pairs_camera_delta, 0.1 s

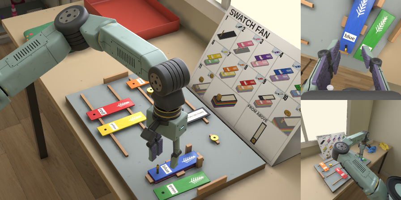R 36 141 1106, -1 78 63, 79 40 -47, 44. Base. Camera 903, 1 -78 -63

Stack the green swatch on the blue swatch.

position x=+6 y=+2 z=-6 rotation rx=+0.3 ry=-19.5 rz=-15.9 | base forward=+0 left=+0 turn_left=+0.0
